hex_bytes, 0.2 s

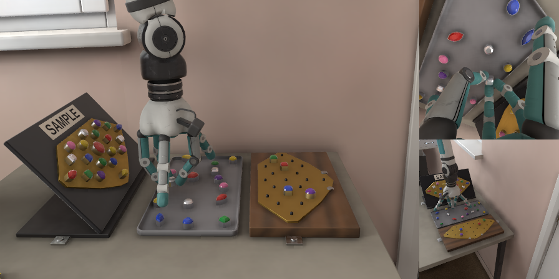R -84 317 750, 0 100 0, -93 0 37, 13, tips 0 -14 146, 104 -34 137, 9 12 147, -9 12 147, -105 -34 135. Base. Camera 1100, -2 31 95, 100 5 0

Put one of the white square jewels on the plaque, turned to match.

82061D7218057FE937FFF8008008007F280580B80080080080080080082C80E818800800800
